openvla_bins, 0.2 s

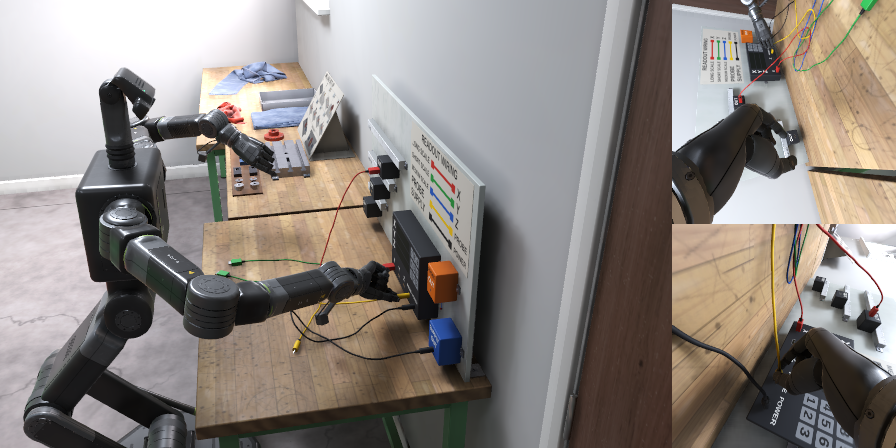R 139 173 1535, 87 38 32, -17 -37 91, 0, tips 16 36 125, 16 56 125, 7 42 69, -10 40 62, -21 40 56. L -204 -163 1948, 63 46 62, -50 -37 78, 19, tips 15 -23 125, 15 -70 126, 7 -44 74, -10 -40 66, -22 -39 59. Base. Camera 908, -3 -90 -44

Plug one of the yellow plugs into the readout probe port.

128 128 128 128 128 128 16 128 126 128 128 130 128 128 129 129 128 128 129 128 128 128 128 128 128 128 128 128 50 128 128 128 128 128 128 128 128 128 128 128 128 128 128 128 128 128 128
